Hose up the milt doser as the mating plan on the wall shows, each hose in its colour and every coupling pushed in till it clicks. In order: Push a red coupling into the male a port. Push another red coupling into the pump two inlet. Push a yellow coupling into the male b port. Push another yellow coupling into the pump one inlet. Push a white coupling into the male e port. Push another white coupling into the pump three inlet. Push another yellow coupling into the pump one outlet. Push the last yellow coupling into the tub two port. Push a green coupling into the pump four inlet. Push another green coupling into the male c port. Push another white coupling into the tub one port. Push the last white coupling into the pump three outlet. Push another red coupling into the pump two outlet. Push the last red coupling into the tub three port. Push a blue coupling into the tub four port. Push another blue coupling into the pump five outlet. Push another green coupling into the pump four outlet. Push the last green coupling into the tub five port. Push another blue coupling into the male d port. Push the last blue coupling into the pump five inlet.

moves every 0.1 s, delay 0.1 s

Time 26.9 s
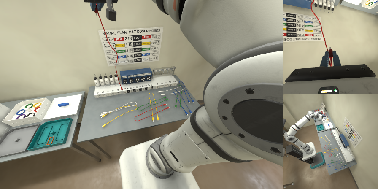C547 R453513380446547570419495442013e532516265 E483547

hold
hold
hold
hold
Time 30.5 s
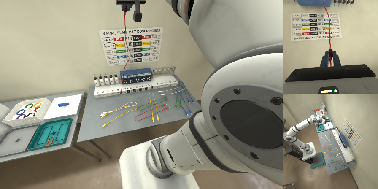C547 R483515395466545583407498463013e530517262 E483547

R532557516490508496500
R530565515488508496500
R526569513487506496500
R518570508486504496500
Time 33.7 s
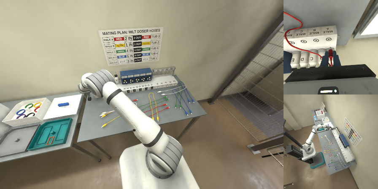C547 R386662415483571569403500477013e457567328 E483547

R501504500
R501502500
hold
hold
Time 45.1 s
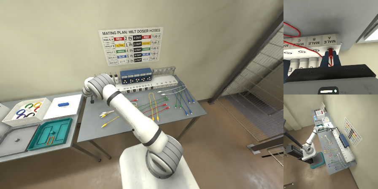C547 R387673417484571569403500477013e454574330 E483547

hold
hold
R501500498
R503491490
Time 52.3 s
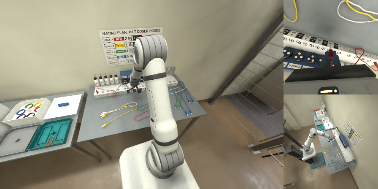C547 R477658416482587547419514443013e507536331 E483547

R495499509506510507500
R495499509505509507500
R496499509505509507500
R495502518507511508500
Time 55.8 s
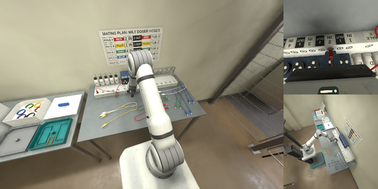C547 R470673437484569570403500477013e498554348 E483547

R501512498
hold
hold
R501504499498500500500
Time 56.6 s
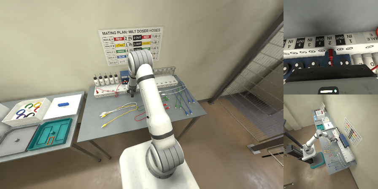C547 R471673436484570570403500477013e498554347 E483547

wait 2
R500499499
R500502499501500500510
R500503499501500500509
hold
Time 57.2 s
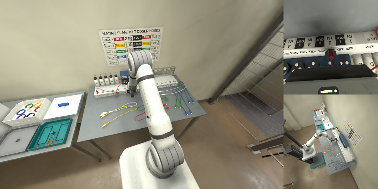C547 R471673436484569570403500477013e498554348 E483547

hold
R501499498
R503491490
R504480481500500500506
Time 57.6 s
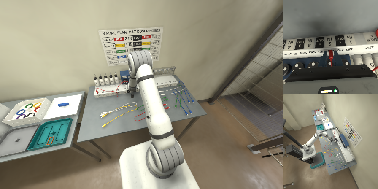C547 R471673435484569570403500477022e498554348 E483547

R505464471501500501500
R504453465501499501500
R499452457498500503500
R492458450494502506500
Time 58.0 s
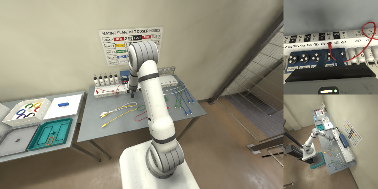C547 R473658423482568571403499476028e501542337 E483547

R484471446486508512500
R480482447479513517500
R477491448474515519500
R475497448472515518500
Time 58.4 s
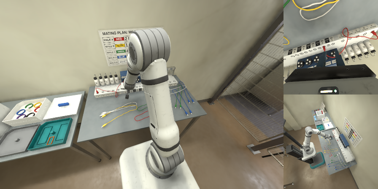C547 R466647402477578558403478492028e505528318 E483547

R472501448471516515500
R471505449469516513500
R472508451468515512500
R472510452468514512500
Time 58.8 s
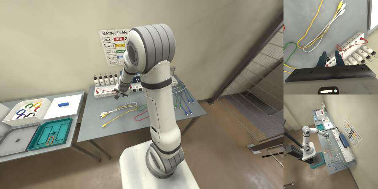C547 R456648380470591528411462527028e505525310 E483547

R473512456468513513500
R474513459468513513500
R476515462468514514500
R476517464469514513500
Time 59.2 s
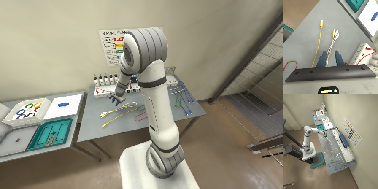C547 R447652364458591499424466555028e502527314 E483547

R475523463469513512500
R474528462469510510500
R476535464475505506500
R479539469483500501500
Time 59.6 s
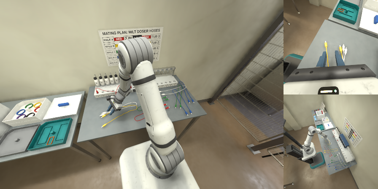C547 R436663347441574468441488580028e495536325 E483547

R487535479490498499500
R494526490495498498500
R499513497
hold
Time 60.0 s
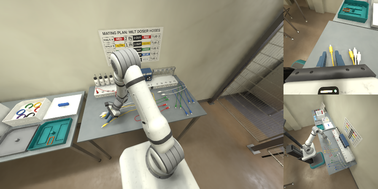C547 R431675339443571458440499580028e485547334 E483547

hold
hold
R495502496500499500500
R489505492500498500500
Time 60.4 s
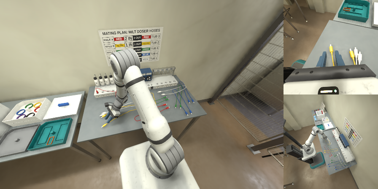C547 R431676339444571458439500580028e484548335 E483547

R486511489500496500500
R487516489500495500500
R490519493500496500500
R495520496
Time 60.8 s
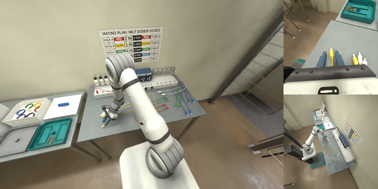C547 R425681335446571454435500576028e478552335 E483547

R498516499
R500510500
R500505500
hold
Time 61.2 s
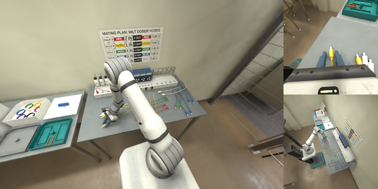C547 R425687334446571454434500576028e475557337 E483547

hold
R500502499500500500472
hold
hold
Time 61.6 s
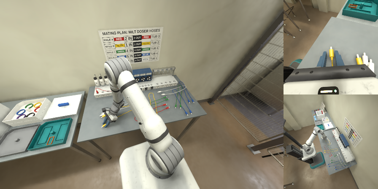C547 R425687334446570453434500575022e475557338 E483547

R498502502
hold
hold
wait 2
R498489501503500501500
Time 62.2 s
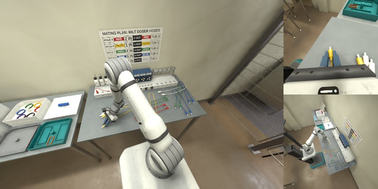C547 R425687334447570453434500575014e475558338 E483547

R499474502504500502500
R502456505506501504500
R507445511508501506500
R511441522512500507500
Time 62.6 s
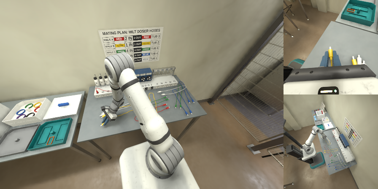C547 R425677335444571457435494576014e479549332 E483547

R515441531515499507500
R517442536519497506500
R518442537522494505500
R517441536524492504500
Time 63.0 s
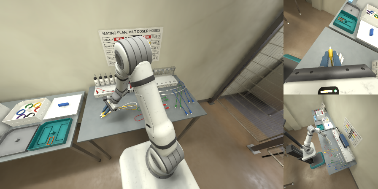C547 R430653347437573471435472571014e495533320 E483547

R517440535525492503500
R516439532526491502500
R514437530527490501500
R512435526528490500500
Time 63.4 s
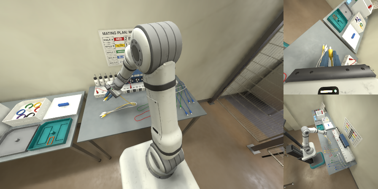C547 R437628361436576490430447548014e509522305 E483547

R510433522528490499500
R508432517528490498500
R507431513528490498500
R505430509528490498500
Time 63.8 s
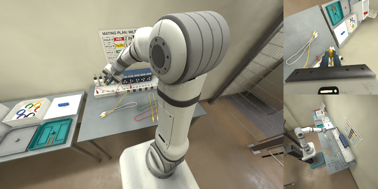C547 R441604370436576509425436518014e518517289 E483547

R503429506528489497500
R502428503528490496500
R501428502528491496500
R501428501528491496500
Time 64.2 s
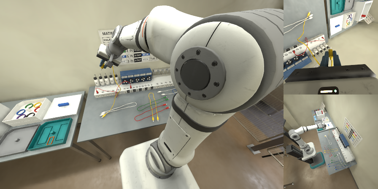C547 R443571374436570531423441476014e526516276 E483547

R501428500527492496500
R500428501526494497500
R500428501524496498500
R500433500519497501500
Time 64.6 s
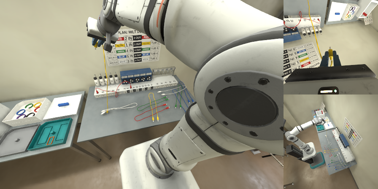C547 R443545375435560547425458450014e531516267 E483547

R500440500515498503500
R500454501511499503500
R500468500507500503500
R500483500
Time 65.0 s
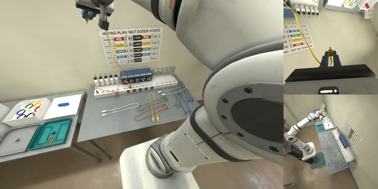C547 R443517375432544559427472437014e532516266 E483547

R500494500501500501500
hold
hold
hold
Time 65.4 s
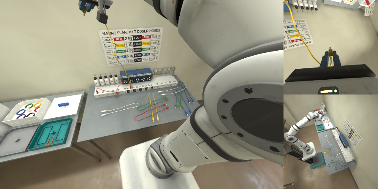C547 R443513375431541560428472437014e532516265 E483547

hold
R505500502502501499500
R512500506503502497500
R523500510503505496500
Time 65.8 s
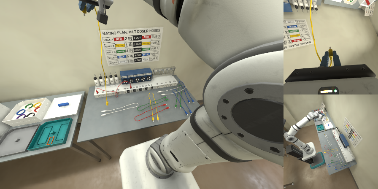C547 R444513375432541561427473437014e532516265 E483547

R533500515503508496500
R540500518504509496500
R544499519504510496500
R545500520503511496500
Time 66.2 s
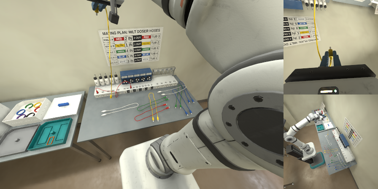C547 R456513381440541568421481442014e533517262 E483547

R544500520503511496500
R544501520502511496500
R545504520502511495500
R546514521500511494500
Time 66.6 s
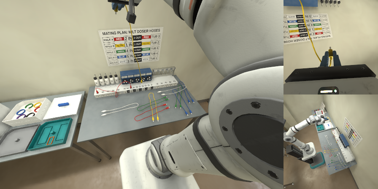C547 R474513389453541578412487454014e532517260 E483547

R545527521497511494500
R545544521493510493500
R544558520490510493500
R541566518488509493500
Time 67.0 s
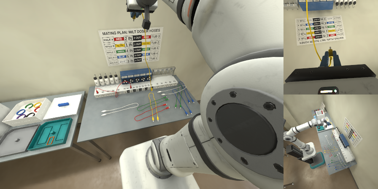C547 R493523398468548582406493467014e529517261 E483547

R535569515486507493500
R525571511486504493500
R512571506486501494500
R494571502487497498500
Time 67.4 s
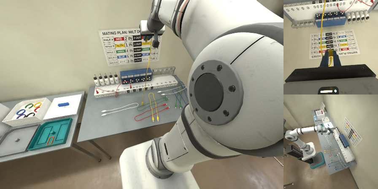C547 R507551404481564574403498477014e527516268 E483547

R476569499489493503500
R458562497495491509500
R446553496500490514500
R443544495503492514500
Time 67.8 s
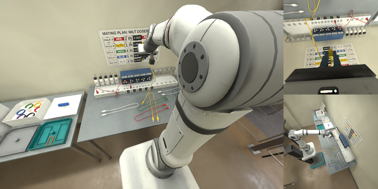C547 R499580403474573562405491470014e526516276 E483547

R446537496504494511500
R445536496504497507500
R441539495502499503500
R441539495501500500500
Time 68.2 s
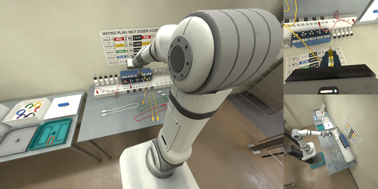C547 R479595402458566562410479462014e523516285 E483547

R446535496500501498500
R453531496500502496500
R458527496500501496500
R462525497501501497500
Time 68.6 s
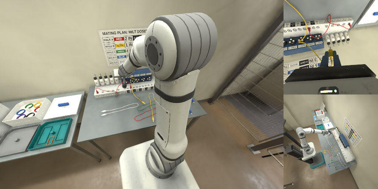C547 R455612400461567564409482463014e514519296 E483547

R465523498502501498500
R464523497503501498500
R454529497503502496500
R444537496503504493500
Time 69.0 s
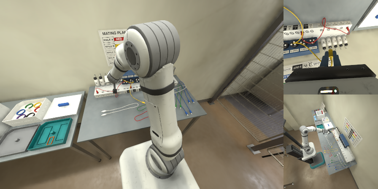C547 R442622399465567565408486464014e503523304 E483547

R438543498502505491500
R439544503500504491500
R446544516500503494500
R454543531500503498500
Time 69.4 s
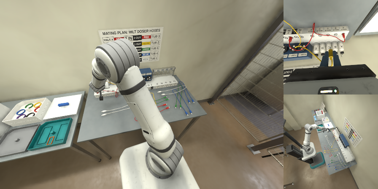C547 R416640398478569569405499470014e481536313 E483547

R468539546501504501500
R481533552502504503500
R491529540502503502500
R496526523501502501500
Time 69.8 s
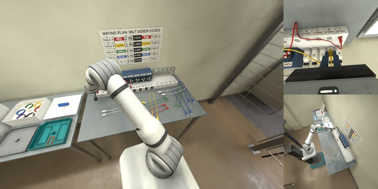C547 R401657414483569571403500476014e465556326 E483547

R499520510
R501513504
R501508501
R500505500
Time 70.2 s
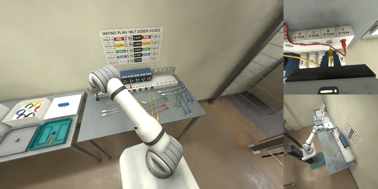C547 R400666420483568571403500478014e462564331 E483547

R500502500
hold
R501500500
hold
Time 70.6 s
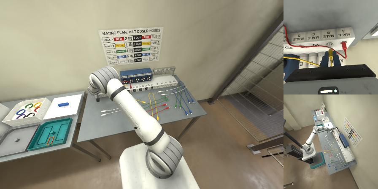C547 R400667420483568571403500477014e461565331 E483547

hold
hold
R501498500497500499500
R500496500493500498500
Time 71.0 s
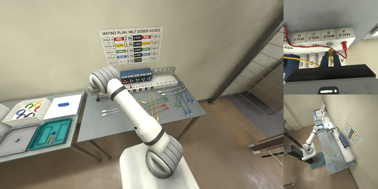C547 R400667420483568571403500477014e461565331 E483547

R500496500492500498500
R499499499493500499500
R499502499
R500503500498499500500
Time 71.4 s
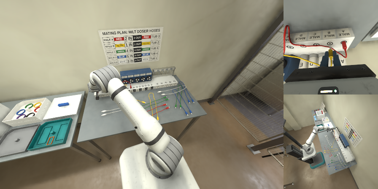C547 R400667420485575564403500478014e462565332 E483547

hold
R501501500500500500500
hold
hold
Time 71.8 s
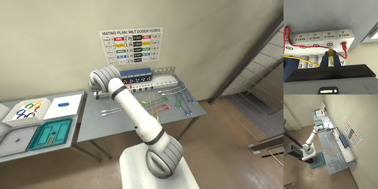C547 R400667420485576563403500477014e462565333 E483547

hold
R500503500
R501506500
R501507500
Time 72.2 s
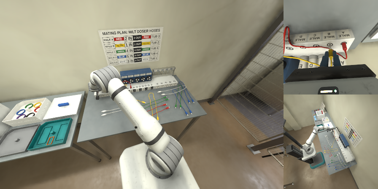C547 R400668420485576563403500477014e462566333 E483547

R501506500
R501507500
R500507500
R500508500499500499500
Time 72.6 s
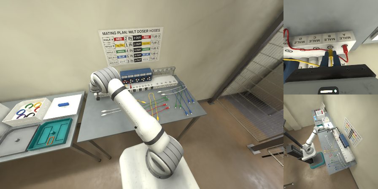C547 R400670420485576563403500477014e462567333 E483547

R501510500
R501511500
hold
R501512500
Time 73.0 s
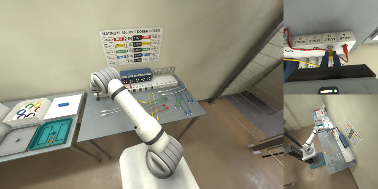C547 R400670421485575564403500477014e461567334 E483547

hold
hold
R500507500
R500503500498500500500
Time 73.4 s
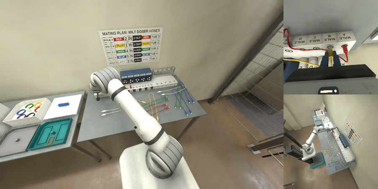C547 R400670420485575564403500477014e461567334 E483547

R500500500499500500500
R500497500
R500496500
R500496500
